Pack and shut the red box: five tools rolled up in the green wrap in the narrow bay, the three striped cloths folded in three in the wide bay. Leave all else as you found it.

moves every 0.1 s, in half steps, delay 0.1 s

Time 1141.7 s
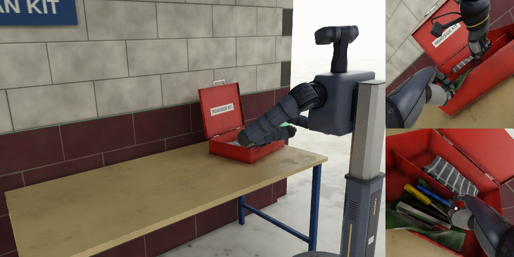C515 R609658739506599487428514568000t532578594i529610621m506540564r490538559l478538555e697623699 L599647697469588536557548433000t516455622i520442625m504444624r487447622l472446609e562610616

hold
hold
hold
R500502500499500497500
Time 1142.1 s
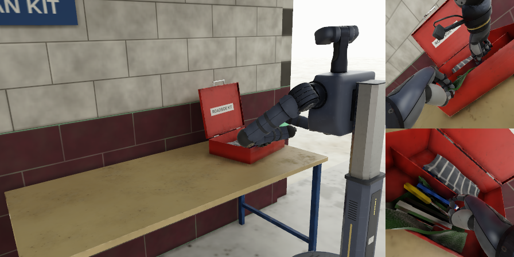C515 R609659739506599487428514568000t532578594i529610621m506540564r490538559l478538555e697623699 L599647697469588536557548433000t516455622i520442625m504444624r487447622l472446609e562610616

R500506500
R498508499497500498500
R501506498494500494500
R501504498494500494500
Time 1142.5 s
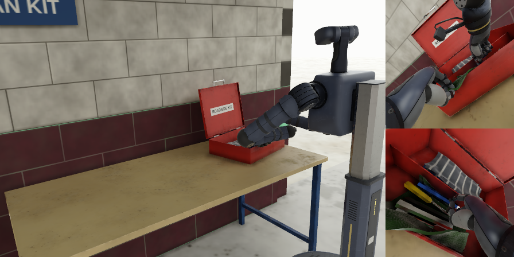C515 R609661738508598485429516568000t532578594i529610621m506540564r490538559l478538555e696623699 L599647697469588536557548433000t516455622i520442625m504444624r487447622l472446609e562610616

R502502497494500494500
R505502496493500491500
R505502496493500491500
R505502496492500493500i499498501
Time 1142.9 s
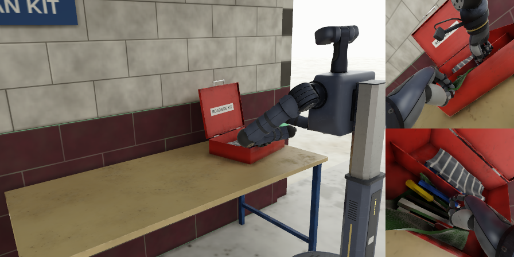C515 R610660738513597480430523567000t532578594i529612620m506540564r490538559l478538555e694621700 L599647697469588536557548433000t516455622i520442625m504444624r487447622l472446609e562610616

R505500496491500492500
R505502496493500491500
Ri499497502
Ri499497502
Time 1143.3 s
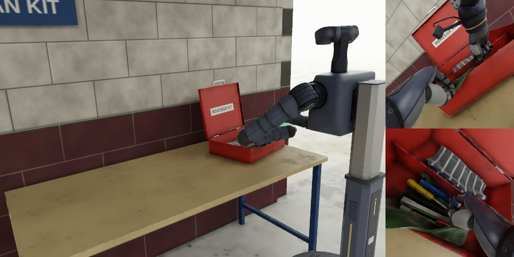C515 R611660737517596477431528566000t532578594i529611621m506540564r490538559l478538555e692620701 L599647697469588536557548433000t516455622i520442625m504444624r487447622l472446609e562610616

Ri500497502
Ri500498501
Ri500497501
Ri500496501
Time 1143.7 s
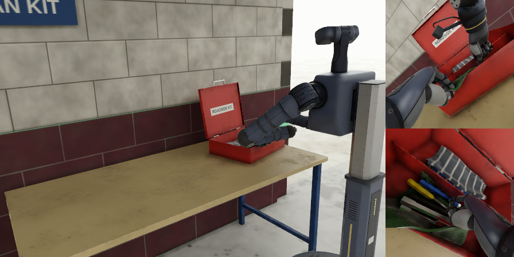C515 R611660737517596477431528566000t532578594i528609622m506540564r490538559l478538555e692620701 L599647697469588536557548433000t516455622i520442625m504444624r487447622l472446609e562610616

R500502500498500499500
R501496498502500501500i500499500e511494509
R502490501504500505500i500503498e516494512
R501492505508500507500i500504498
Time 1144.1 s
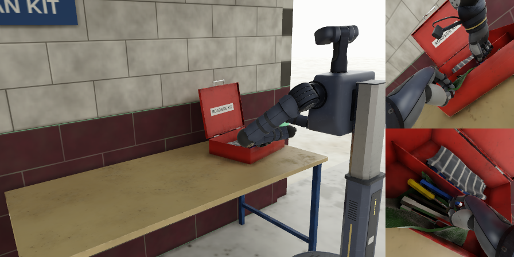C515 R611659737516596478431527567000t532578594i528606623m506540564r490538559l478538555e693620702 L599647697469588536557548433000t516455622i520442625m504444624r487447622l472446609e562609616

R500500504507500509500
R499504506508500510500
R498506508509500508500
R499506509509500508500
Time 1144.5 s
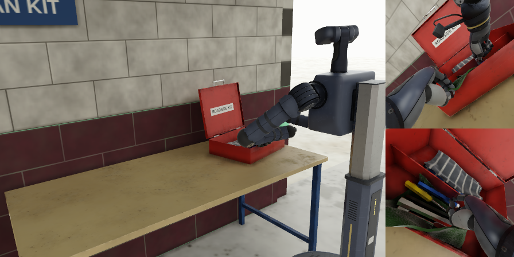C515 R610659738510598483429518568000t532578594i528610621m506540564r490538559l478538555e696621701 L599647697469588536557548433000t516455622i520442625m504444624r487447622l472446609e562609616

R499504506507500509500
hold
R500500500
hold
